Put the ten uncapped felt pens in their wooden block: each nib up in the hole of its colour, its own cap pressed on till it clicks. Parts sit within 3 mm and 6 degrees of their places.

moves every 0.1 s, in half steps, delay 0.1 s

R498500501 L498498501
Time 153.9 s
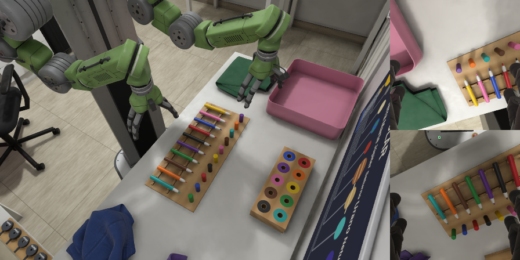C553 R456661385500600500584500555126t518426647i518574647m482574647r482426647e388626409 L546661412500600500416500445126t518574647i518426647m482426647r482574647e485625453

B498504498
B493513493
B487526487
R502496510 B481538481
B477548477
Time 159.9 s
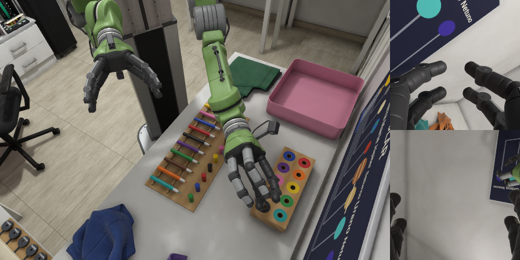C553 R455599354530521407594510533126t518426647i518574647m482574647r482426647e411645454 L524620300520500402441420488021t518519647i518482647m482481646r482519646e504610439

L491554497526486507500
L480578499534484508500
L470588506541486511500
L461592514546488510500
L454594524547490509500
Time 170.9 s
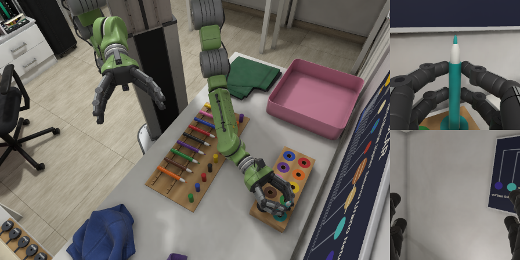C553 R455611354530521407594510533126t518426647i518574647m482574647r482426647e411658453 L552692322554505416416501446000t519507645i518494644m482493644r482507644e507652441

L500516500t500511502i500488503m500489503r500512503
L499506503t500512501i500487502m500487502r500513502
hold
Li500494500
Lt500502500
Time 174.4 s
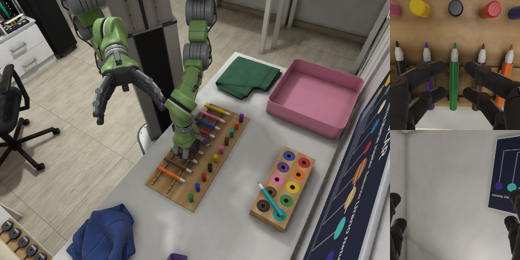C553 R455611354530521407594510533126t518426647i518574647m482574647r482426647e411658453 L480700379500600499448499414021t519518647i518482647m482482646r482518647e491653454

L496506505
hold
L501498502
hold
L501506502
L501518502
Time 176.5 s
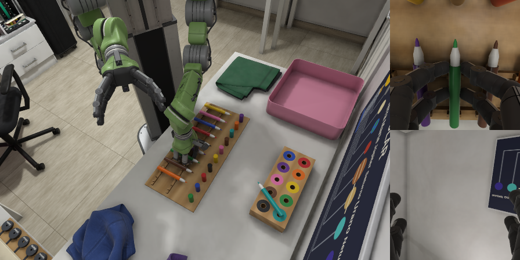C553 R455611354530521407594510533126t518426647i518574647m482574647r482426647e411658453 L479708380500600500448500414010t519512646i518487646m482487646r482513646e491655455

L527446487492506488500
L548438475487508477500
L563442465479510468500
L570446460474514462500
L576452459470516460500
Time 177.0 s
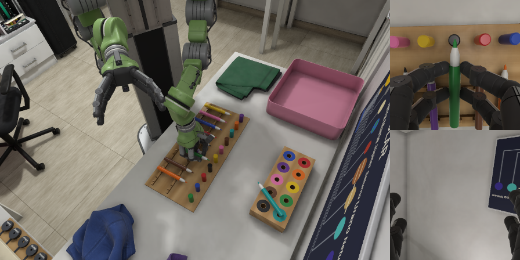C553 R455611354530521407594510533126t518426647i518574647m482574647r482426647e411658453 L490695373517598487443499418009t519512646i518487646m482487646r482513646e491653455

L580458458469514461500
L582466457469514461500
L584470456466516460500
L584472453464516461500
L585476455465514463500
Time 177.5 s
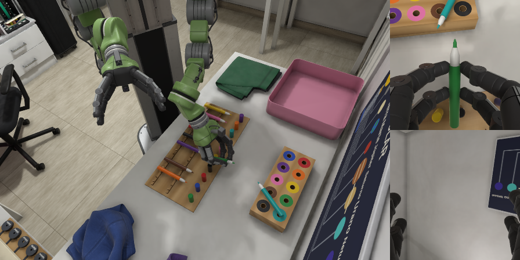C553 R455611354530521407594510533126t518426647i518574647m482574647r482426647e411658453 L515684359547576455431500428009t519512646i518487646m482487646r482513646e494658461

L587480454464512464500
L589482452461508464500
L589484452459504465500
L589488450459502465500
L591494449461502464500
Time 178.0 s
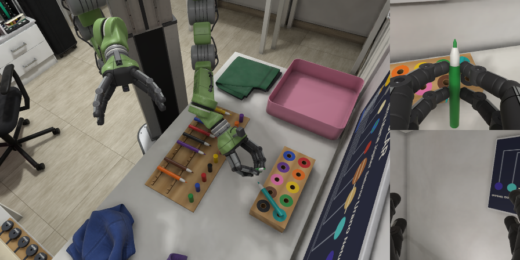C553 R456611354530521407594510533126t518426647i518574647m482574647r482426647e411658453 L539679345563539433427500432009t519512646i518487646m482487646r482513646e499662464

L587500451462502465500
L581512455465502470500
L566522463473502477500
L541526475484502487500e520492462
Re498496504 L518524488494502494500
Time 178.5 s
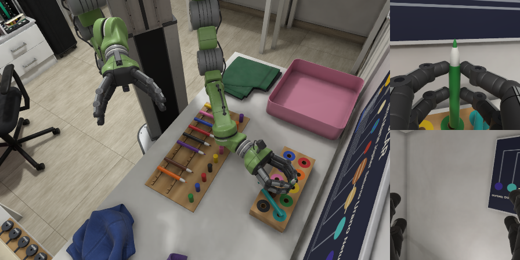C553 R456611354530521407594510533126t518426647i518574647m482574647r482426647e411658453 L558680334568506427427500432009t519512646i518487646m482487646r482513646e504661456

L506514498
hold
hold
hold
L498506501501500497500
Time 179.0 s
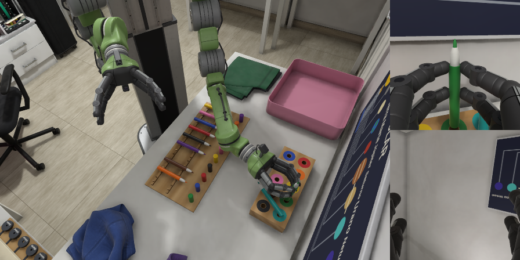C553 R455611354530521407594510533126t518426647i518574647m482574647r482426647e411657453 L559683333568504426426500432009t519512646i518487646m482487646r482513646e505660453

L497514502499500496500
L498518504499500496500
L499518503
L499524503
L499532503t500492497i500513495m500512495r500488495
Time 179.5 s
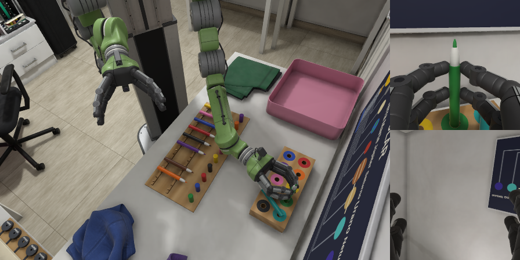C553 R456611354530521407594510533126t518426647i518574647m482574647r482426647e411657453 L559688333568502426426502432009t519512646i518487646m482487646r482513646e505659451

L499532503t500497499i500504499m500504499r500496499
L498524501t500501500i500499500m500499500r500501500
L498514501t500501500i500499500r500501500
L499506503t500502500i500498500m500498500r500502500
L499500503t500502500i500498500m500498500r500502500
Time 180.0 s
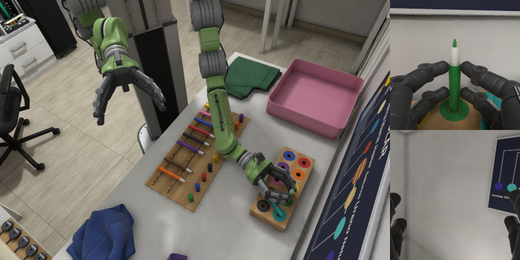C553 R456611354530521407594510533126t518426647i518574647m482574647r482426647e411657453 L558694333568502426426502432013t519514647i518485647m482486646r482514646e506657448

Lt500506500i500494500m500494500r500506500
Lt500506500m500494500r500506500
Lt500505500
Lt500503500
hold
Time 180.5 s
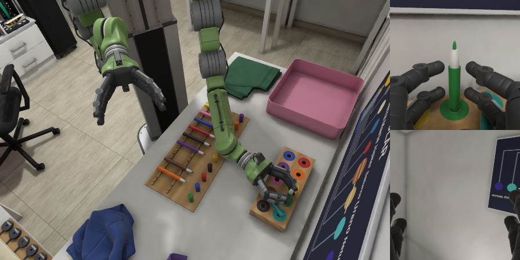C553 R456611354530521407594510533126t518426647i518574647m482574647r482426647e411657453 L558694333568503426426502432026t519521647i518479647m482479646r482521646e506657447

hold
hold
hold
L499482503
L499468503
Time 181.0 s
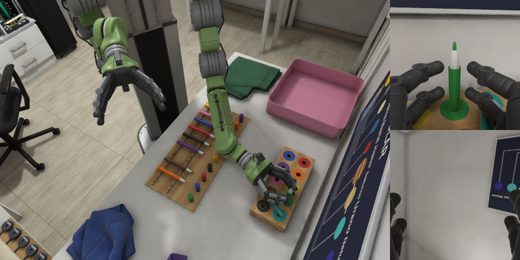C553 R456611354530521407594510533126t518426647i518574647m482574647r482426647e411657453 L559693333568503427426502432027t519522647i518479647m482479646r482521646e506658448

L499458506
L496458512
L489468534
L481480554
L480490557
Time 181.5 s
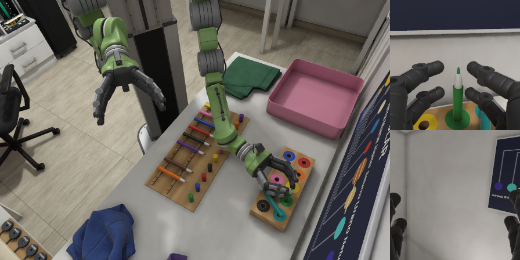C553 R456611354530521407594510533126t518426647i518574647m482574647r482426647e411657453 L556685339568503426426502432027t519522647i518479647m482479646r482521646e504664460

L486492543
L492496524
hold
hold
hold
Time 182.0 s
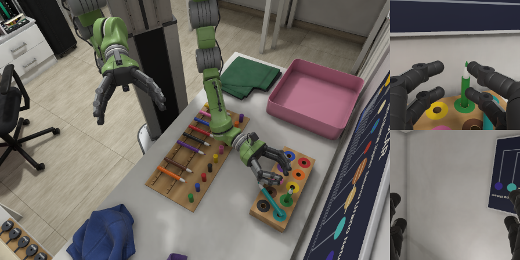C553 R456611354530521407594510533126t518426647i518574647m482574647r482426647e411657453 L554684345568503426426502432027t519522647i518479647m482479646r482521646e502667466

B500500499
B502498490
B505494473
B509490455
B511487443
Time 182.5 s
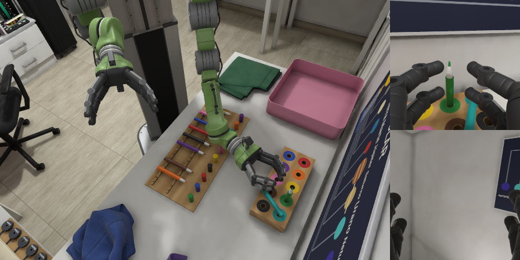C553 R445610352523521405596511526126t518426647i518574647m482574647r482426647e407657453 L543684336562502422422502438027t519522647i518479647m482479646r482521646e499667460

B512485437
B511485439
B510488447
B507492461
B504496480
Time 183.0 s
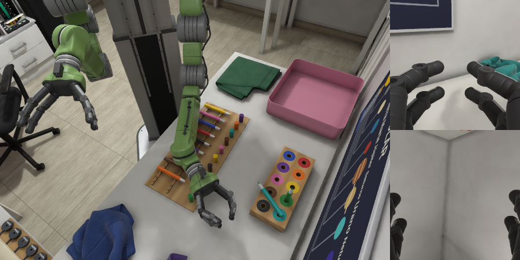C553 R410611346504521402599510506126t518426647i518574647m482574647r482426647e395657455 L503684311545502411411503455027t519522647i518479647m482479646r482521646e486667442

hold
hold
hold
hold
hold
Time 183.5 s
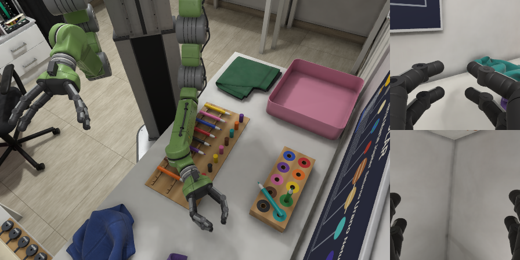C553 R410611347503521402599510505126t518426647i518574647m482574647r482426647e394657454 L502684311545502411410502455027t519522647i518479647m482479646r482521646e486667441

hold
hold
hold
L509498511502496501500t500499500i500501500m500501500r500499500
L515498520503490503500t500498499i500503499m500502499r500498499
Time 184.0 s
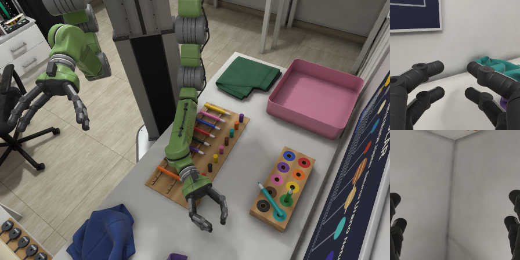C553 R410611347503521402599510505126t518426647i518574647m482574647r482426647e394657454 L503684311545503411411502455027t519522647i518479647m482479646r482521646e486667442

L513498529509478505500t500494498i500508497m500508498r500492498
L507496532514466509500t500499500i500501500m500501500r500499500
L502496535517458514500t500496499i500505499m500505499r500495499
L500496537517452517500t500501501i500498501m500498501r500502501
L500496537517448517500t500498499i500503499m500503499r500496499
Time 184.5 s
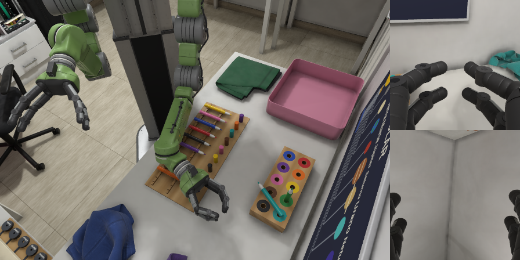C553 R409611347503521402599510505126t518426647i518574647m482574647r482426647e394657454 L505684319566516426425501434018t519517646i518483646m482483645r482517646e483666440

L502498535517448520500t500501501i500498501m500498501r500502501
L502496535515448523500
L502496535512448523500
L503494537509448523500
L506494536508448525500
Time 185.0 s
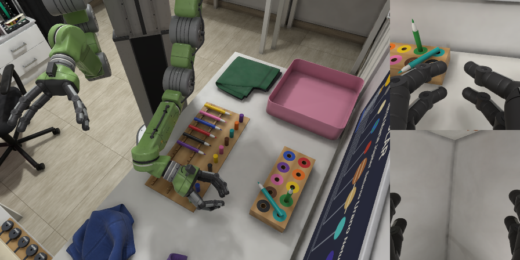C553 R409611346503521402599510505126t518426647i518574647m482574647r482426647e394657454 L507685330587539469466501406020t519518646i518482646m482482646r482518646e475654423

L506494536507446526500
L507496535504446527500
L512496536501448527500
L515496536499448526500
L517496535495448525500
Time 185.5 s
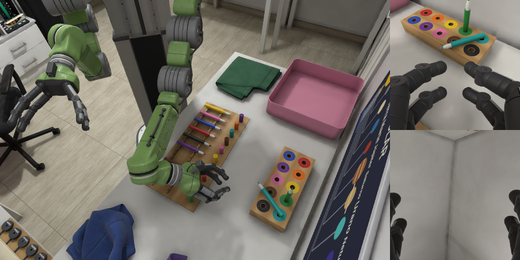C553 R409611346503521402599510505126t518426647i518574647m482574647r482426647e394657454 L509685340580560510512501401020t519518647i518482646m482482646r482518646e476641409

L519496534492448525500
L523496532492448525500
L528496529491448524500
Re501502498 L535498524488450521500e548468483
L539500519486450520500
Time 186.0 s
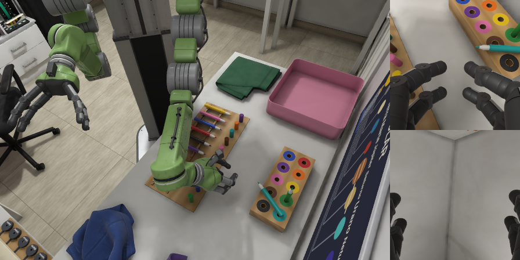C553 R409611347503521402599510505126t518426647i518574647m482574647r482426647e394658454 L515685348554576536556500417020t519518647i518482646m482482646r482518646e486632403

L539498509483450520500
L541500501482450519500
L542498493482450516500
L540498489480450515500
L538498485477450512500
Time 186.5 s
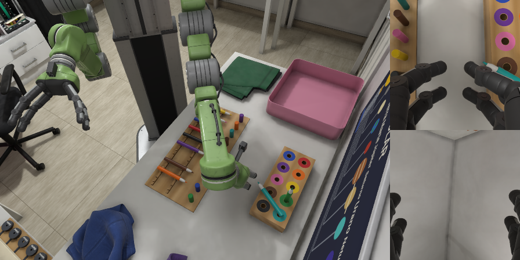C553 R410611347503521402599510505126t518426647i518574647m482574647r482426647e394658454 L523686348525588541585501447020t519518647i518482646m482482646r482518646e497629400

L536500485477450509500
L534500484476450506500
L534498484475450505500
L533500483475450502500
L533502486474450499500
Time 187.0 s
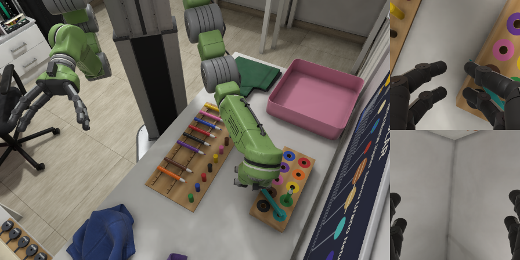C553 R410611347503521402599510505126t518426647i518574647m482574647r482426647e394658454 L533687342501597525600500495020t519518647i518482646m482482646r482518646e511629401

L533502486474450497500
L532502487474450497500
L533504489477454496500
L532506493481458495500
L528510497487470494500
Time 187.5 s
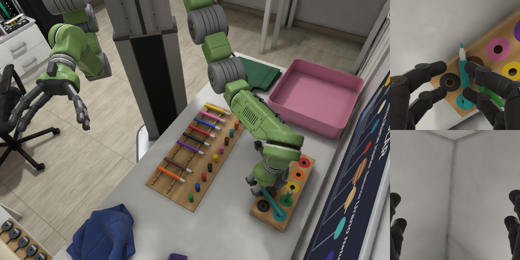C553 R410611347503521402599510505126t518426647i518574647m482574647r482426647e394658454 L541688338498600505594501534020t519518647i518482646m482482646r482518646e515635406

L520512501493484496500
L512508505497494497500
hold
hold
hold
